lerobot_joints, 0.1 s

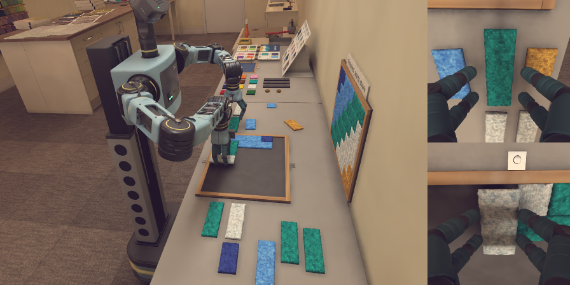R joints 86 50 -100 134 79 -81 -5, 325 -123 43, 0 3 -100, 0 100 3, 43, tips 19 -29 131, 19 30 131, -19 30 131, -19 -29 131. L joints 60 65 -71 137 76 -94 70, 328 199 58, -1 0 -100, -100 0 1, 51, tips 19 33 131, 19 -34 131, -19 -34 131, -19 34 131. Torso joints 640. Base. Camera 516 -1057 711, -19 82 -53, 98 18 -7
{"right_j1.pos": 85.7, "right_j2.pos": 50.0, "right_j3.pos": -99.7, "right_j4.pos": 133.5, "right_j5.pos": 79.1, "right_j6.pos": -80.7, "right_j7.pos": -5.3, "right_grip.pos": 38, "right_thumb_x.pos": 18.7, "right_thumb_y.pos": -29.1, "right_thumb_z.pos": 130.7, "right_index_x.pos": 18.6, "right_index_y.pos": 30.1, "right_index_z.pos": 131.1, "right_middle_x.pos": -18.6, "right_middle_y.pos": 30.0, "right_middle_z.pos": 131.0, "right_ring_x.pos": -18.6, "right_ring_y.pos": -29.3, "right_ring_z.pos": 131.0, "left_j1.pos": 60.2, "left_j2.pos": 65.0, "left_j3.pos": -70.6, "left_j4.pos": 137.4, "left_j5.pos": 76.0, "left_j6.pos": -93.9, "left_j7.pos": 69.9, "left_grip.pos": 46, "left_thumb_x.pos": 18.6, "left_thumb_y.pos": 33.5, "left_thumb_z.pos": 130.7, "left_index_x.pos": 18.6, "left_index_y.pos": -34.1, "left_index_z.pos": 131.2, "left_middle_x.pos": -18.6, "left_middle_y.pos": -34.3, "left_middle_z.pos": 131.1, "left_ring_x.pos": -18.6, "left_ring_y.pos": 33.8, "left_ring_z.pos": 131.0, "t1.pos": 640.1, "forward.pos": 0.0, "left.pos": 0.0, "turn_left.pos": 0.0}

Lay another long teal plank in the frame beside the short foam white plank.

{"right_j1.pos": 83.3, "right_j2.pos": 53.9, "right_j3.pos": -100.4, "right_j4.pos": 134.0, "right_j5.pos": 77.0, "right_j6.pos": -75.7, "right_j7.pos": -8.5, "right_grip.pos": 25, "right_thumb_x.pos": 18.7, "right_thumb_y.pos": -24.5, "right_thumb_z.pos": 130.0, "right_index_x.pos": 18.6, "right_index_y.pos": 22.9, "right_index_z.pos": 130.1, "right_middle_x.pos": -18.6, "right_middle_y.pos": 22.9, "right_middle_z.pos": 130.3, "right_ring_x.pos": -18.6, "right_ring_y.pos": -22.7, "right_ring_z.pos": 130.0, "left_j1.pos": 57.1, "left_j2.pos": 66.2, "left_j3.pos": -72.8, "left_j4.pos": 136.4, "left_j5.pos": 71.5, "left_j6.pos": -90.3, "left_j7.pos": 67.9, "left_grip.pos": 46, "left_thumb_x.pos": 18.6, "left_thumb_y.pos": 33.6, "left_thumb_z.pos": 130.7, "left_index_x.pos": 18.6, "left_index_y.pos": -34.6, "left_index_z.pos": 131.2, "left_middle_x.pos": -18.6, "left_middle_y.pos": -34.3, "left_middle_z.pos": 131.1, "left_ring_x.pos": -18.6, "left_ring_y.pos": 34.1, "left_ring_z.pos": 131.1, "t1.pos": 640.1, "forward.pos": 0.1, "left.pos": -0.1, "turn_left.pos": 0.0}
